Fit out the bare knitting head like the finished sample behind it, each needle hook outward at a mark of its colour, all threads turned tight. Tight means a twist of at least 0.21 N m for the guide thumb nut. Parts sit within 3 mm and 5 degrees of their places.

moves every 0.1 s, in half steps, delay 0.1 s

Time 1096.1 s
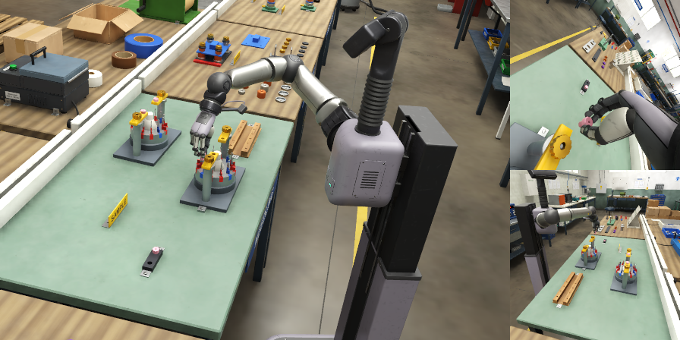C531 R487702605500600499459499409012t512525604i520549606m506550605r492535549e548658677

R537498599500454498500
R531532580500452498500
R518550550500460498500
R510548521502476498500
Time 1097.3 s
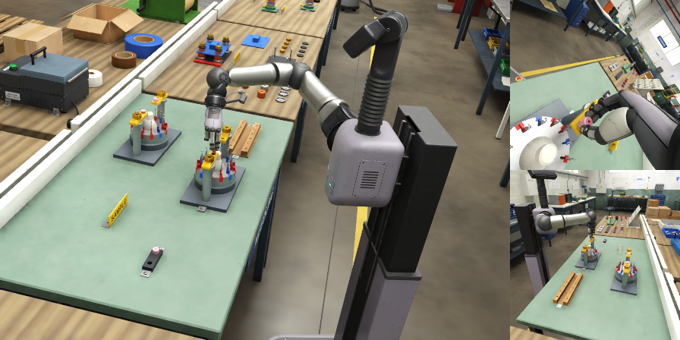C531 R494707626500600500496500400012t513525604i520549606m506549605r492536548e557666684

R500504496
R500506496
R500508498
R500508498
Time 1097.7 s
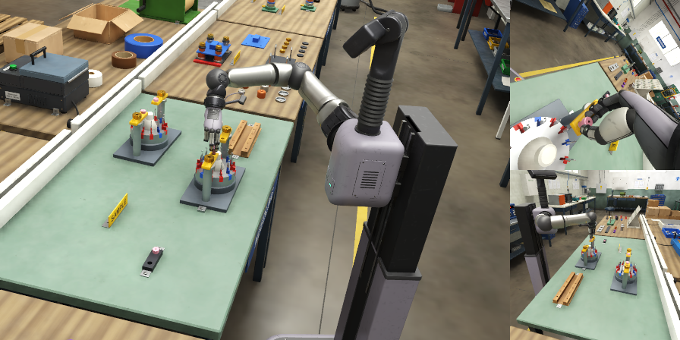C531 R494708626500600499497499400012t513525604i520549606m506549605r492536548e557666684

hold
hold
hold
hold
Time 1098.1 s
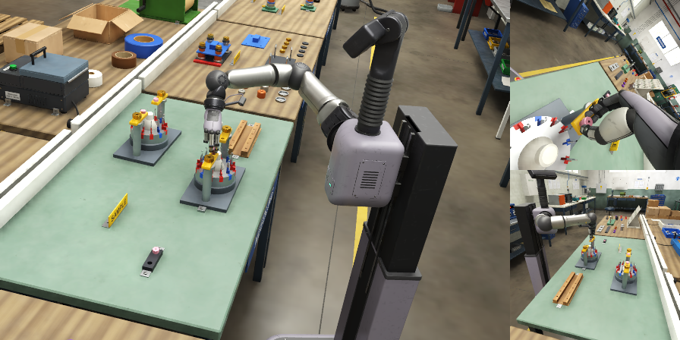C531 R494709626500600499496499400012t513525604i520549606m506549605r492536548e557667684

hold
hold
R500500496
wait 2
R502498498
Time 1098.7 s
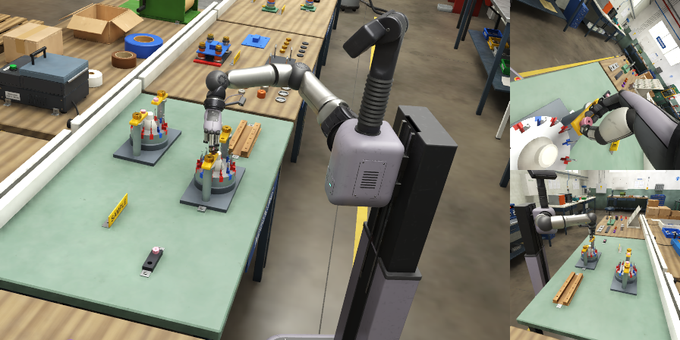C531 R494709626500600499496499400012t513525604i520549606m506549605r492536548e557667684

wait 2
R500504498
R500508498
R500512498
R500512498
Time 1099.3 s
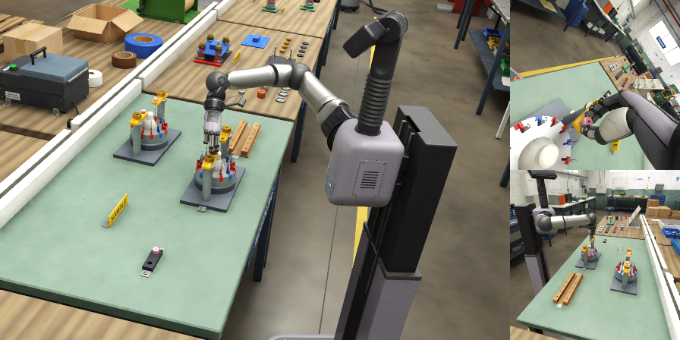C531 R494710626500600499496499400012t513525604i520549606m506549605r492536548e557667684

hold
hold
hold
Rt501506499i499497499
Rt500502500i500499500m500499500
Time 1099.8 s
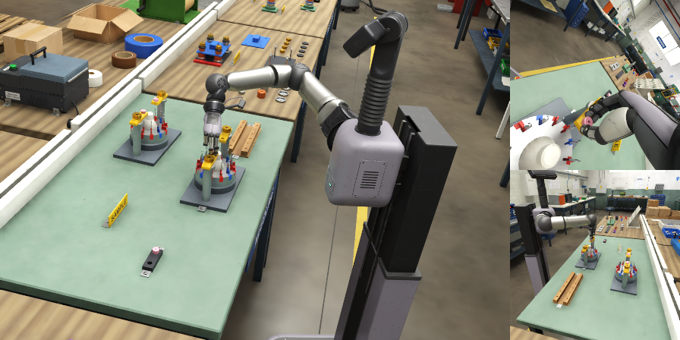C531 R494711626500600499497499400012t513525604i520549606m506549605r492536548e557667684

Rt500499500i500501500m500501500
Rt500498500i500502500m500502500
Rt500497500i500503500m500504500
Rt500496500i500504500m500505500
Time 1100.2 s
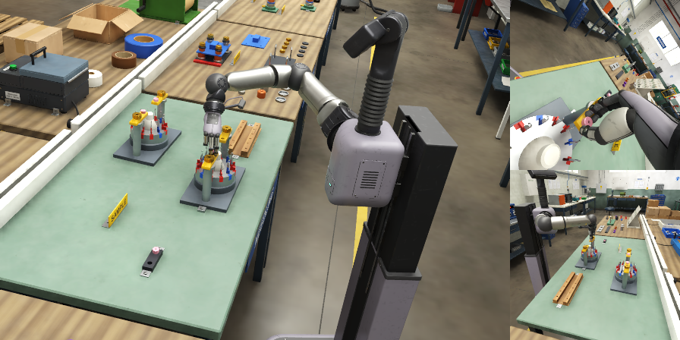C531 R494711626500600499496499400015t513523605i520550606m506550605r492536548e557667684

Rt500492500i500511500m500510500r500499503
Rt500495500i500511500m500509500r500499504
Ri500511499m500510500r500499505
Ri499507499m500510501r500499504
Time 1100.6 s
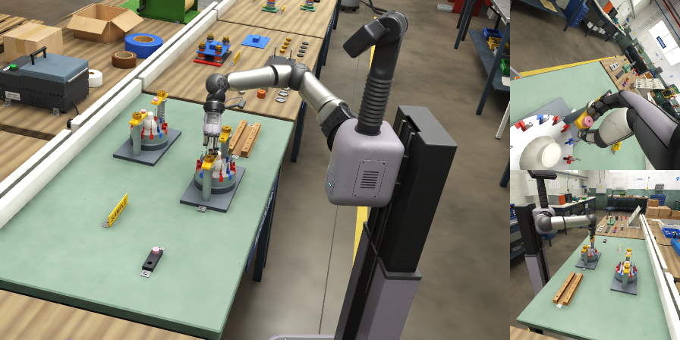C531 R494711626500600499496499400027t513517605i520559606m506555604r492535550e557667684

Ri499502500m500511501r500499504
Ri500498501m499511502
R501498492m499512502
Rt500501500i500497500m499513502
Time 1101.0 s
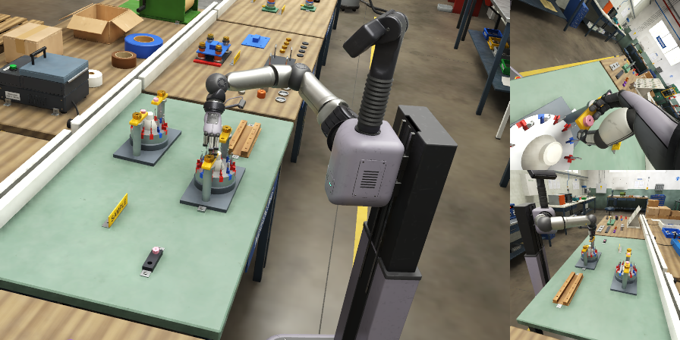C531 R494712626500600499496499400032t513516605i520564605m505557604r492534555e557667684

Rm500514502
Ri500498499
R499494490m500515502
R499478490502500500500m500515502
R499458488502506500500i500501500m500516502
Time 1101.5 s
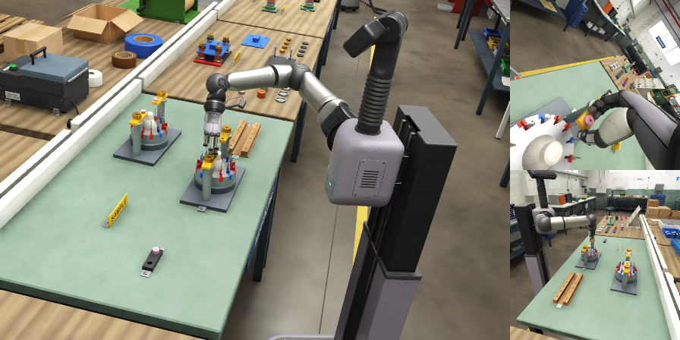C531 R494711627500600499496499400030t513517605i520561605m505558604r492534555e557667684

R495440475502526500500
R488436462502546500500m500505500
R477456437500560500500m500493500e489482491
R466484410500562500500m500489499
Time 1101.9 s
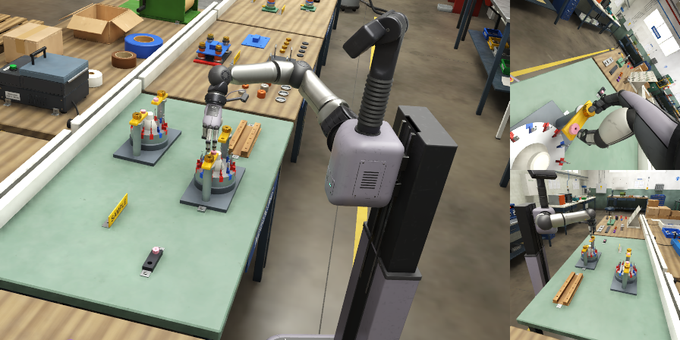C531 R493702623500600500482500402038t513517605i520562605m505573606r492534555e557664684

R460516393500556500500
R458534387500550502500
R458544389500548502500m500498500
R460548391498548502500
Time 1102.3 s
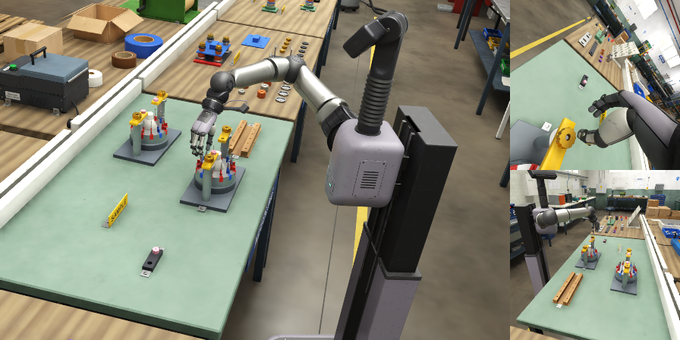C531 R487702608501600501452501412033t513517605i520562605m505563605r492534555e549658677

R460548391498550502500e430456410
R460550391500550502500e429462397
R460550391500550500500
R458550391500548500500
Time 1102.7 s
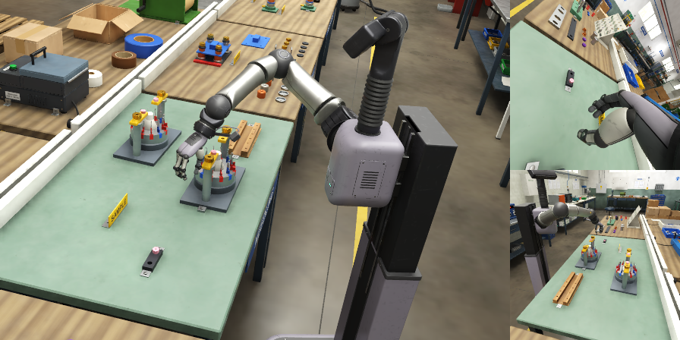C531 R479712586500600500425500434032t513517605i520562605m505562606r492534556e537650661

R458550391500548502500
R458550393500548502500
R460552393500546502500e455534366
R461558397500544502500
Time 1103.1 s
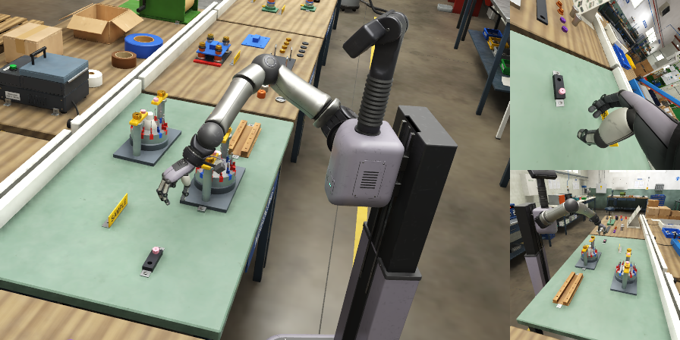C531 R471721566501600500409501460032t513517605i520562605m505562606r492534556e525648637

R464566405500546502500
R471570420500550502500
R482562446500544502500
R491550471500534502500
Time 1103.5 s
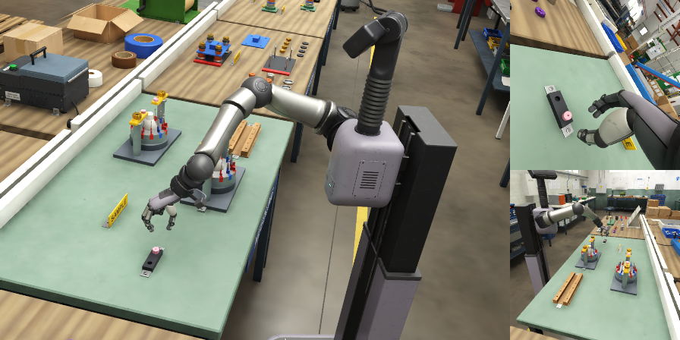C531 R464733549501600500401501488032t513517605i520562605m505562606r492534556e520658613

R497528490
R500512498500508500500
hold
hold
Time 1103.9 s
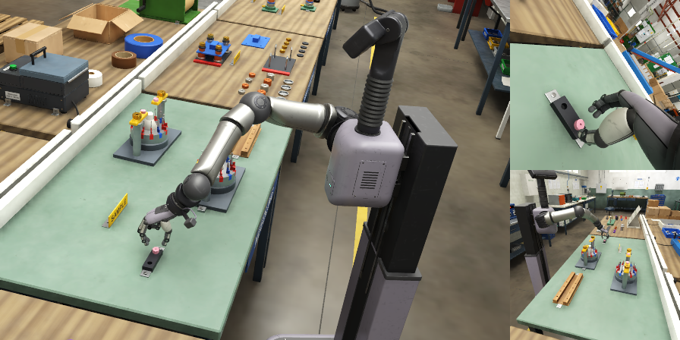C531 R463739545500600500400500503032t513517605i520562605m505562606r492534556e520663605

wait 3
R502498502
hold
R502498502
hold
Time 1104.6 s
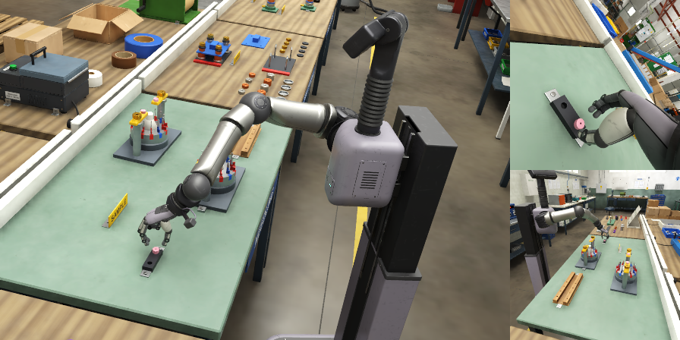C531 R463739545500600500400500503032t513517605i520562605m505562606r492534556e520663605

hold
hold
R502510498
R502520496
R502528496
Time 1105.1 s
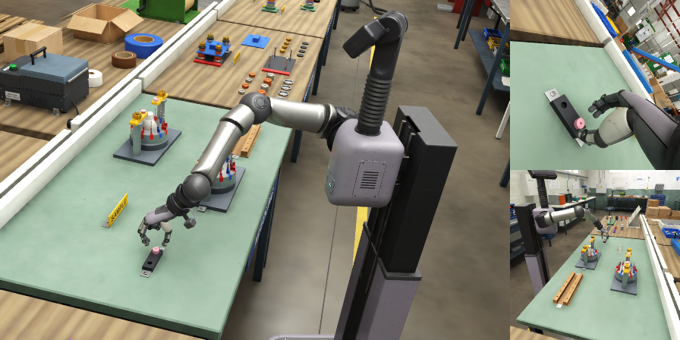C531 R463740545501600500400501503032t513517605i520562605m505562606r492534556e520663605

R500526496
R500518498
hold
hold
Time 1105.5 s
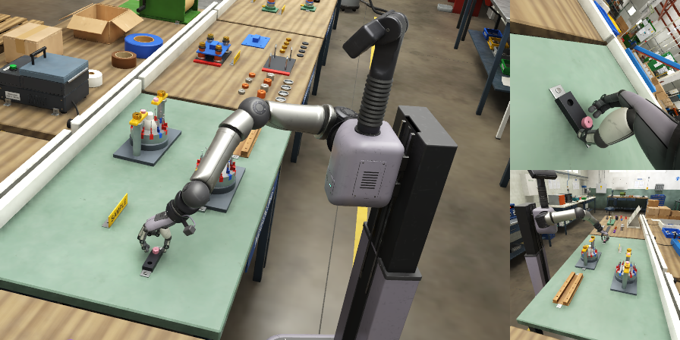C531 R463745545501600500400501503032t513517605i520562605m505562606r492534556e520666603

hold
Rt500505500i500497501m500495500
Ri500496501
Rt500505500i500495500m500494500
Rt500505500i500493500m500494500
